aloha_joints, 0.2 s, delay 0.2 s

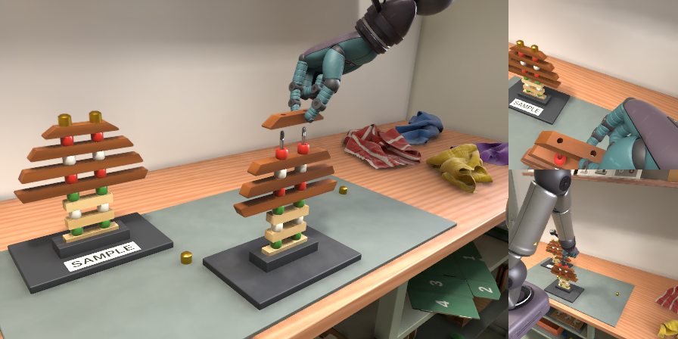R joints 52 29 51 130 -45 -6 44, 468 65 264, 1 42 -91, 100 -1 0, 6, tips 15 31 124, 16 60 125, 7 45 63, -10 43 56, -22 42 51. Torso joints 852. Base. Camera 29 537 394, 71 -62 -33, -64 -77 4
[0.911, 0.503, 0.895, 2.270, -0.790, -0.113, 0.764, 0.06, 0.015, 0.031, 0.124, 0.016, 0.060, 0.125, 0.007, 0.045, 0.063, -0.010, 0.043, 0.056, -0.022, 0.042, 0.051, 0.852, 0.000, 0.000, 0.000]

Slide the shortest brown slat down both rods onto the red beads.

[0.872, 0.526, 0.834, 2.276, -0.774, -0.161, 0.745, 0.00, 0.016, 0.046, 0.119, 0.018, 0.045, 0.120, 0.007, 0.044, 0.063, -0.010, 0.043, 0.056, -0.022, 0.042, 0.051, 0.852, 0.000, 0.000, 0.000]
